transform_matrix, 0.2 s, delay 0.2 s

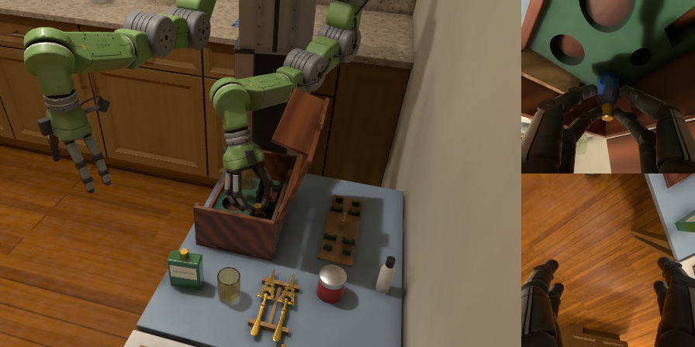R 642 -381 1001, 0 0 -100, 64 77 0, 126, tips 18 -74 147, 18 74 147, -18 74 147, -18 -74 147. L 585 -11 885, 38 27 -88, -57 82 0, 28, tips 18 22 147, 18 -22 147, -18 -14 148, -18 14 149. Base. Camera 1360 42 1570, -79 -4 -61, -8 100 3
right matrix: -0.768 0.640 0.000 0.642 0.640 0.768 0.001 -0.381 0.001 0.001 -1.000 1.001; gripper: 0.126; thumb: 0.018 -0.074 0.147; index: 0.018 0.074 0.147; middle: -0.018 0.074 0.147; ring: -0.018 -0.074 0.147
left matrix: -0.725 -0.573 0.382 0.585 -0.506 0.819 0.269 -0.011 -0.467 0.002 -0.884 0.885; gripper: 0.028; thumb: 0.018 0.022 0.147; index: 0.018 -0.022 0.147; middle: -0.018 -0.014 0.148; ring: -0.018 0.014 0.149
base: 0.000 0.000 0.000

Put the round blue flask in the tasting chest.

right matrix: -0.768 0.640 -0.001 0.641 0.640 0.768 0.001 -0.381 0.001 0.000 -1.000 1.001
left matrix: -0.724 -0.573 0.383 0.585 -0.506 0.819 0.268 -0.012 -0.468 0.000 -0.884 0.893; gripper: 0.033; thumb: 0.018 0.025 0.147; index: 0.018 -0.025 0.147; middle: -0.018 -0.017 0.149; ring: -0.018 0.017 0.149
